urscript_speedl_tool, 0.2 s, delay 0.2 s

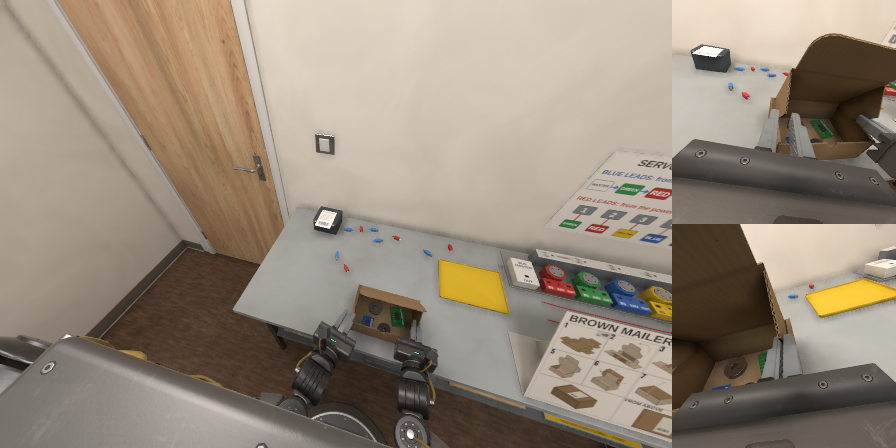R 257 742 273, 32 23 92, 94 1 -33, 2. L 39 697 284, 47 24 85, 87 2 -49, 16. Base. Camera 1641, 0 71 70, 100 0 0

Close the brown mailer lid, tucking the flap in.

speedl(in_tool([0.000, 0.000, 0.000, 0.00, 0.00, 0.00]), a=5) # right
rq_move(255) # right
speedl(in_tool([0.216, -0.057, 0.003, -0.98, 0.10, 0.84]), a=5) # left
rq_move(126) # left
set_base([0.000, 0.000, 0.00])
